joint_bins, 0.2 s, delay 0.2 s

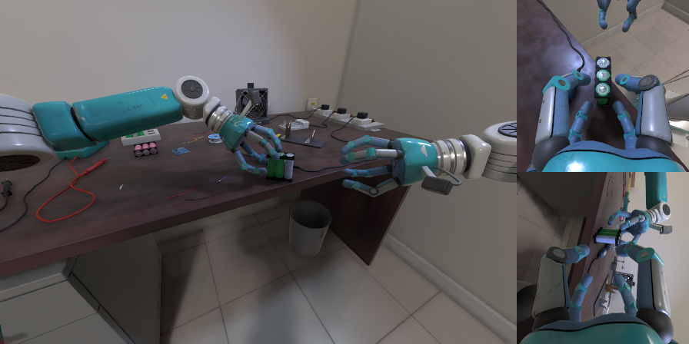R joints 50 8 -26 56 98 -71 -34, 519 56 823, -13 94 -31, 68 31 66, 54, tips 0 -34 123, 33 0 123, 0 33 123, -33 0 123. L joints 26 49 -22 99 -86 60 -95, 491 220 813, 26 -77 -59, -53 -62 58, 51, tips 0 32 123, 32 0 123, 0 -32 123, -32 0 123. Torso joints 374. Camera 155 47 990, 74 45 -49, 52 -86 0

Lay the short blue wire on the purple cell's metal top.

128 128 128 128 128 128 128 109 128 128 128 128 128 128 128 128 128 128 128 128 135 140 124 143 112 135 175 105 128 128 128 128 128 128 128 128 128 128 128 128 128
